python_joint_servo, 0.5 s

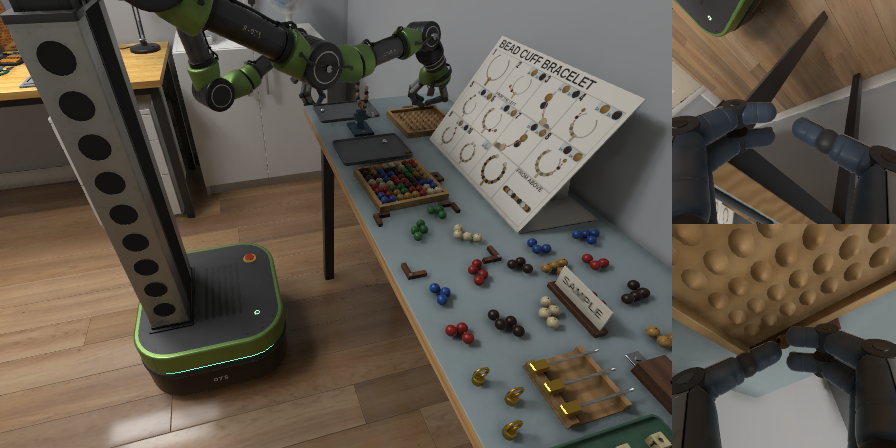R joints -21 52 45 -11 -62 -124, 767 83 828, 1 39 -92, -91 39 15, 3, tips 0 -11 129, 12 10 131, -12 9 130. L joints 29 3 109 12 -88 -155, 474 343 741, 0 -50 -87, 71 61 -35, 13, tips 0 15 130, 12 -15 131, -12 -14 131. Torso joints 496. Base. Camera 190 -990 1308, 20 75 -63, 97 -26 0
right.servo_j([-0.375, 0.910, 0.793, -0.195, -1.091, -2.161])
right.gripper.move(0.003)
right.move_thumb(0.000, -0.011, 0.129)
right.move_index(0.012, 0.010, 0.131)
right.move_middle(-0.012, 0.009, 0.130)
left.servo_j([0.507, 0.058, 1.902, 0.213, -1.535, -2.698])
left.gripper.move(0.013)
left.move_thumb(0.000, 0.015, 0.130)
left.move_index(0.012, -0.015, 0.131)
left.move_middle(-0.012, -0.014, 0.131)
torso.move(0.496)
base.move(0.000, 0.000, 0.000)

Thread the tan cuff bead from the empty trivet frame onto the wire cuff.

right.servo_j([-0.397, 0.887, 0.858, -0.228, -1.161, -2.135])
right.gripper.move(0.001)
right.move_thumb(0.000, -0.010, 0.129)
right.move_index(0.012, 0.008, 0.130)
left.gripper.move(0.012)
